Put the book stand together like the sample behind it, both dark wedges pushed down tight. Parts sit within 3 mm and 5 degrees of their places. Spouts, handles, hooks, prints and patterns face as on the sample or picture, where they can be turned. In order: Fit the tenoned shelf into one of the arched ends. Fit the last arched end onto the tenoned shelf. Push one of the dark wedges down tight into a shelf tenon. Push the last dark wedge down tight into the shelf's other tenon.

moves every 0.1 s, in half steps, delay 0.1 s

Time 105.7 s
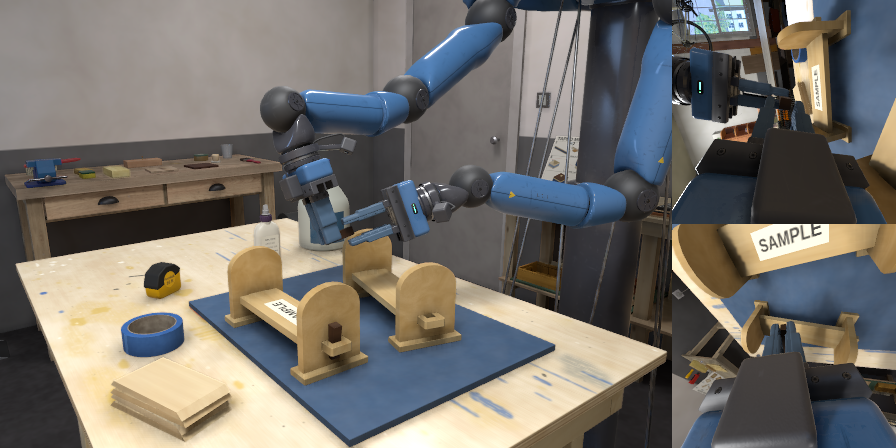C514 R496566469533593484453531583010e534509535 L502562472406529479532593484027e635554499

hold
hold
hold
hold
R500500500500500500513
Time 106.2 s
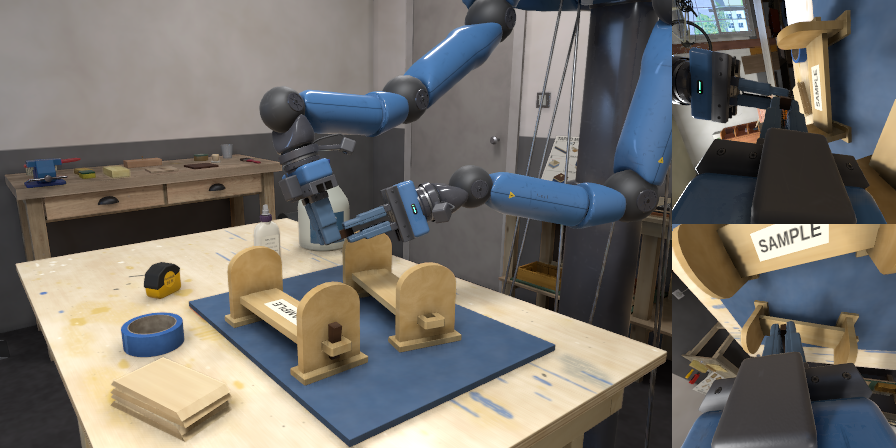C514 R496566469533593484453531583010e534509535 L502562472406529479532593484013e635554499

hold
hold
hold
hold
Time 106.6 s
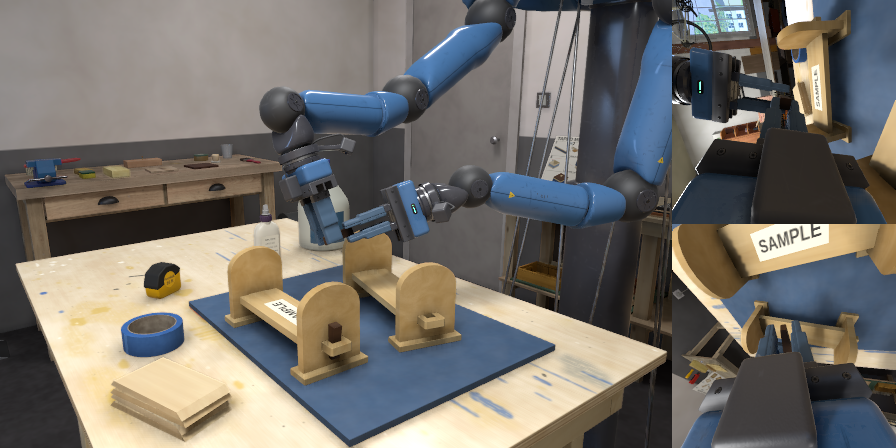C514 R496566469533593484453531583023e533509535 L502562472406529479532593484013e635554499

hold
R496488503
R489468506
R479450505498502502500 L503500495503498495500
R466442503497504505500 L506500487510498488500
